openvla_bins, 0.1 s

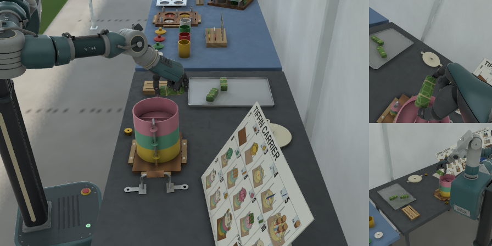R -40 -103 1267, 0 67 74, 99 -9 7, 47, tips 15 6 125, 16 92 126, 6 45 63, -10 43 56, -22 42 51. Base. Camera 867, -1 -82 -58

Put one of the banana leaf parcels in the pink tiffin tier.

119 132 129 129 134 132 86 128 128 128 128 128 128 128 128 128 128 128 128 128 128 128 128 128 128
